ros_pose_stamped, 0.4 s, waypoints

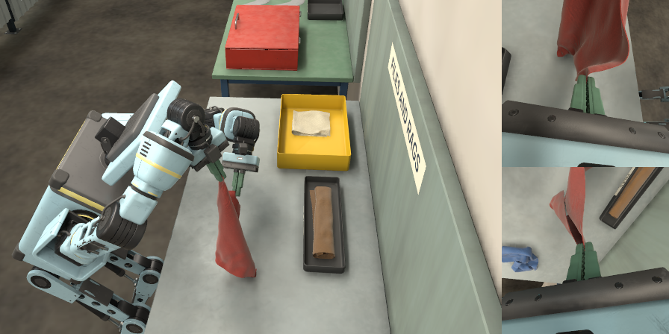R 512 -184 407, 33 4 -94, 66 71 26, 2. L 527 -22 191, -10 -73 -68, -99 15 -2, 2. Base. Camera 704 -1144 1276, -9 75 -65, 100 9 -3
right_pose: {position: {x: 0.5117, y: -0.1837, z: 0.4069}, orientation: {x: 0.374, y: 0.913, z: 0.080, w: 0.146}}
right_gripper: {position: 0.0019}
left_pose: {position: {x: 0.5267, y: -0.0218, z: 0.1908}, orientation: {x: 0.594, y: -0.698, z: 0.267, w: 0.298}}
left_gripper: {position: 0.0018}
base: {forward: 0.0000, left: 0.0000, turn_left: 0.000}

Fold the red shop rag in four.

right_pose: {position: {x: 0.4994, y: -0.1819, z: 0.4001}, orientation: {x: 0.449, y: 0.882, z: 0.115, w: 0.090}}
right_gripper: {position: 0.0012}
left_pose: {position: {x: 0.5115, y: 0.0138, z: 0.2178}, orientation: {x: 0.614, y: -0.691, z: 0.267, w: 0.272}}
left_gripper: {position: 0.0000}
base: {forward: 0.0000, left: -0.0001, turn_left: 0.000}
